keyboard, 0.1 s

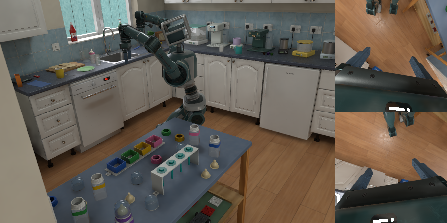R -226 429 2216, 0 100 0, -6 0 -100, 110. L -302 474 1899, 0 100 0, -6 0 -100, 110. Base. Camera 867, -2 42 91, 100 6 0

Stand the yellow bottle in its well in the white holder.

B 20 -1 2.1
